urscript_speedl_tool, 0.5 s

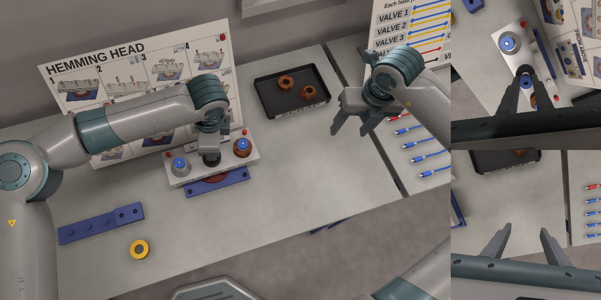R 323 775 374, 0 100 0, 100 0 -3, 66. L -32 795 326, 0 100 0, 0 0 100, 28. Base. Camera 959, 0 93 38, 100 0 0

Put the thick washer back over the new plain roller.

speedl(in_tool([-0.001, 0.000, 0.001, 0.00, 0.00, 0.00]), a=5) # right
rq_move(124) # right
speedl(in_tool([0.001, 0.000, 0.024, 0.00, 0.00, 0.00]), a=5) # left
rq_move(211) # left
set_base([0.000, 0.000, 0.000])
